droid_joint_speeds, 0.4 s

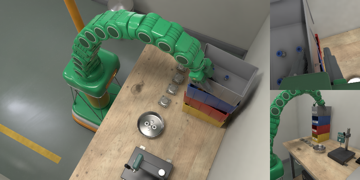R joints 9 8 -5 11 7 24 5, 782 -11 1359, 62 -5 -79, -11 -99 -3, 33. Camera 786 -539 2417, -24 32 -91, 89 46 -8

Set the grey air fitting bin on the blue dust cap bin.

[0.00, -0.02, 0.00, -0.01, 0.00, 0.03, 0.00, 0.31]
